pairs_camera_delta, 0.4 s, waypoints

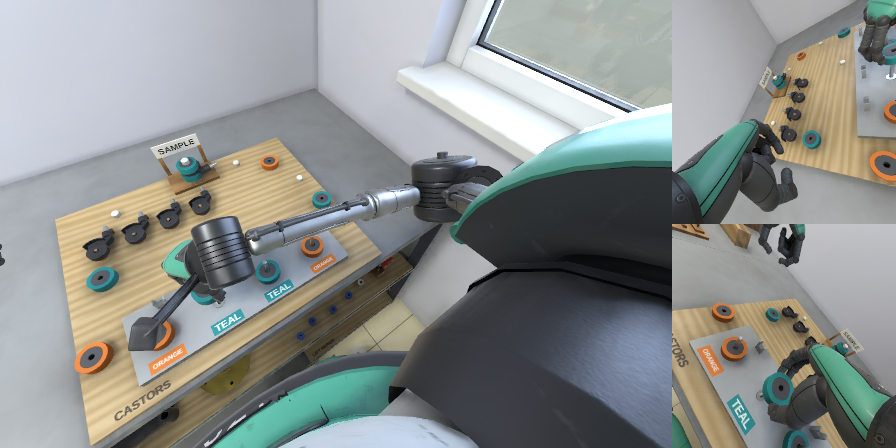R -229 111 462, -5 58 81, -88 -41 24, 43, tips 15 16 124, 24 74 126, 6 74 126, -10 42 56, -22 41 51. L -532 92 396, -3 59 81, -26 78 -57, 12, tips 17 -28 107, 17 -66 108, 7 -44 74, -10 -40 66, -22 -39 59. Base. Camera 555, 5 -58 -81

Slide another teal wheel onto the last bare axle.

R: position x=-1 y=+9 z=+13 grip=-15 thumb thumb_x=+1 thumb_y=+18 thumb_z=-4 index index_x=-1 index_y=-9 index_z=-1 middle middle_x=+0 middle_y=-10 middle_z=-3 ring ring_x=+0 ring_y=+0 ring_z=+0 little little_x=+0 little_y=+0 little_z=+0 | L: grip=-1 thumb thumb_x=+0 thumb_y=+1 thumb_z=+0 index index_x=+1 index_y=+0 index_z=+0 middle middle_x=+0 middle_y=+0 middle_z=+0 ring ring_x=+0 ring_y=+0 ring_z=+0 little little_x=+0 little_y=+0 little_z=+0 | base forward=+0 left=+0 turn_left=+0.0
